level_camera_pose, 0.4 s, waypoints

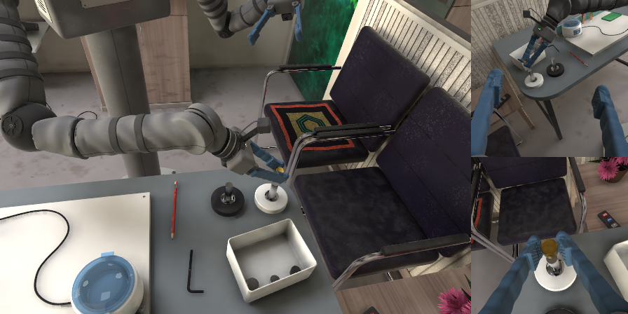R 148 527 453, 77 62 14, 18 0 -98, 20. L 136 348 792, -27 36 -89, -85 34 39, 124. Camera 1390, 6 73 68, 100 -8 0
R537632363577562514518500402020 L534587448473536411415534539124

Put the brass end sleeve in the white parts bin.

R532633327556582490482500402000
